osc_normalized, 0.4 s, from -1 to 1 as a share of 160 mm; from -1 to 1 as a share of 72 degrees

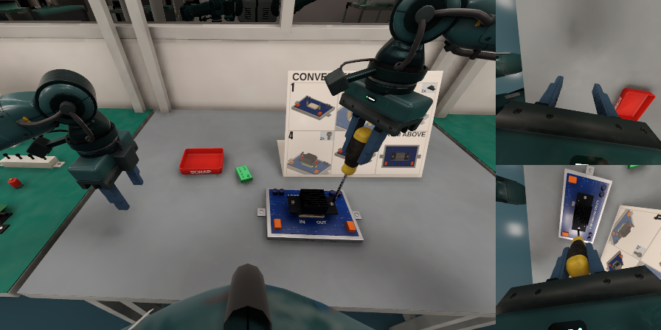R 403 -203 1013, 0 0 -100, 92 38 0, 29. L 384 250 919, 0 -1 -100, 100 -4 0, 56. Base. Head 0 43. Camera 112 0 1250, 73 0 -68, 0 -100 0

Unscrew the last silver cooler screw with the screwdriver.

[0.009, -0.001, 0.001, -0.001, -0.001, -0.708, 1.00, 0.000, 0.000, 0.000, 0.000, 0.000, 0.000, -0.02, 0.000, 0.000, 0.000, 0.000, 0.000]
